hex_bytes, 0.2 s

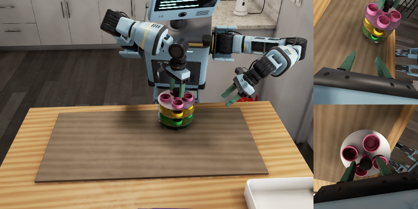R 84 744 1175, -1 100 1, -56 -1 83, 58. L 301 765 1140, -67 74 -3, -5 -1 100, 58. Base. Camera 920, 0 57 82, 100 1 0

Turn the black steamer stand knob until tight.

8008017DC800800800799800800800800800800783800800800
